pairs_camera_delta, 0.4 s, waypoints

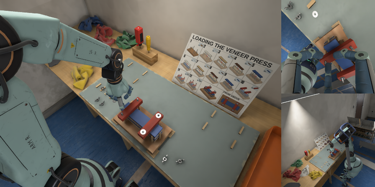R -87 36 703, 8 61 79, 94 22 -27, 29, tips 0 -23 132, 20 11 132, -20 11 132. Base. Camera 741, -7 -61 -79

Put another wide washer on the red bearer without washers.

position x=-42 y=-27 z=+74 rotation rx=-0.6 ry=-7.5 rz=-9.0 grip=-1 thumb thumb_x=+0 thumb_y=+1 thumb_z=+0 index index_x=+0 index_y=+0 index_z=+0 middle middle_x=+0 middle_y=+0 middle_z=+0 | base forward=+0 left=+0 turn_left=+0.0
